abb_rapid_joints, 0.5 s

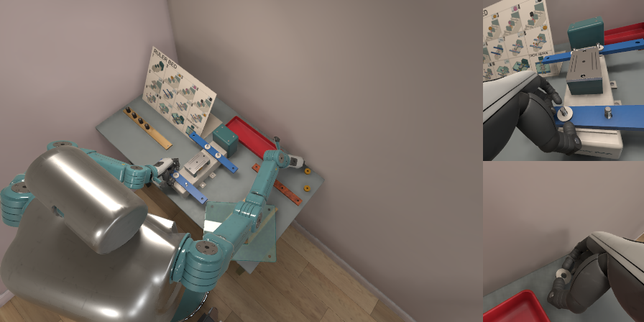R joints 46 15 -6 48 -21 -61 98, 650 -440 -4, 42 5 -91, 11 -99 0, 10, tips 18 28 106, 18 62 108, 6 44 73. L joints 54 32 -87 129 10 -84 108, 376 17 74, 3 -39 -92, -99 -11 2, 22, tips 17 -21 106, 16 -74 107, 6 -43 73. Torso joints 319. Base. Camera 19 -303 1120, 44 7 -90, 30 -95 7
T_ROB_R: MoveAbsJ [45.9,14.6,-6.2,47.7,-21.4,-60.6,97.6], vmax, fine, tool0;
T_ROB_R: g_MoveTo 9.7;
T_ROB_R: Set_thumb [18.3,28.4,106.3];
T_ROB_R: Set_index [18.2,62.4,107.6];
T_ROB_R: Set_middle [6.4,43.8,73.0];
T_ROB_L: MoveAbsJ [53.7,31.5,-86.5,128.9,9.7,-83.7,107.5], vmax, fine, tool0;
T_ROB_L: g_MoveTo 22.3;
T_ROB_L: Set_thumb [16.8,-21.0,106.4];
T_ROB_L: Set_index [16.4,-73.5,107.5];
T_ROB_L: Set_middle [6.2,-43.2,72.9];
Set_torso [318.9];
Set_base [0.0,0.0,0.0];

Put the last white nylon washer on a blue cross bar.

T_ROB_R: MoveAbsJ [46.1,14.6,-6.3,46.8,-21.4,-60.2,97.7], vmax, fine, tool0;
T_ROB_R: g_MoveTo 0.0;
T_ROB_R: Set_thumb [17.4,33.8,104.5];
T_ROB_R: Set_index [19.2,55.4,105.7];
T_ROB_R: Set_middle [6.5,43.8,67.1];
T_ROB_L: MoveAbsJ [55.2,31.8,-84.5,130.9,12.6,-85.8,106.6], vmax, fine, tool0;
T_ROB_L: g_MoveTo 21.0;
T_ROB_L: Set_thumb [17.0,-21.7,106.4];
T_ROB_L: Set_index [16.5,-72.7,107.2];
T_ROB_L: Set_middle [6.2,-43.2,73.3];
Set_base [-0.1,0.1,0.0];
